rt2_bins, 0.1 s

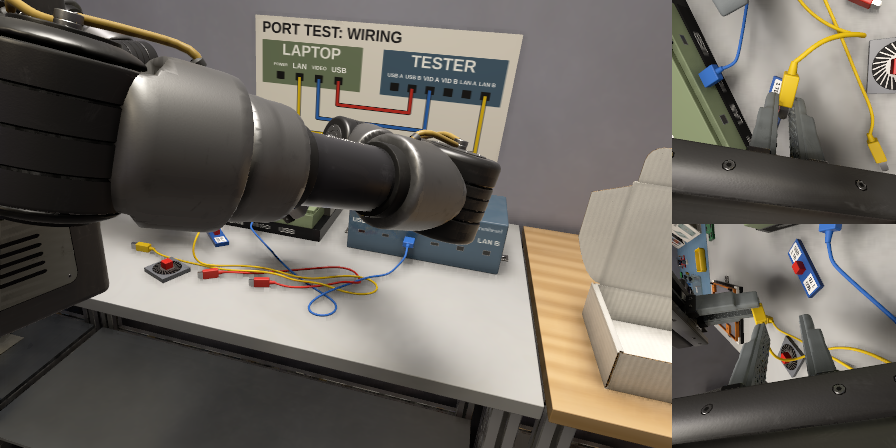R 529 59 108, -10 82 -56, 48 -46 -75, 30. L 501 155 94, 30 -32 -90, -86 32 -40, 12. Base. Camera -66 -561 476, 75 52 -42, 59 -81 6

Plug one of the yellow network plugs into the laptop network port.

0 126 127 129 134 131 131 186 131 123 129 128 121 120 255 128 128 128
